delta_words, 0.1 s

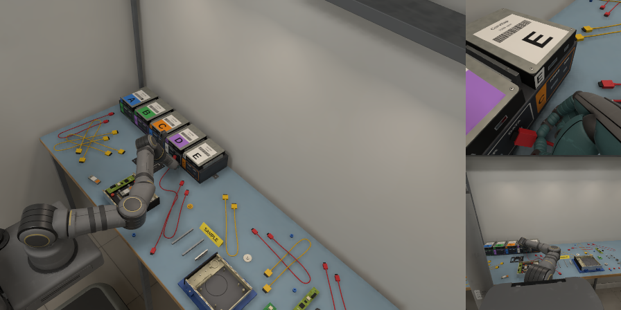R -135 1174 1073, 3 74 67, 75 43 -51, 0, tips 13 30 90, 16 40 92, 5 38 53. Base. Camera 1203, 7 72 70, 99 -10 0

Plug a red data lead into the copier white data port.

R up 2 tipnear 8 tipright 7 open 1t502503499i501496497m500500502 B500500500
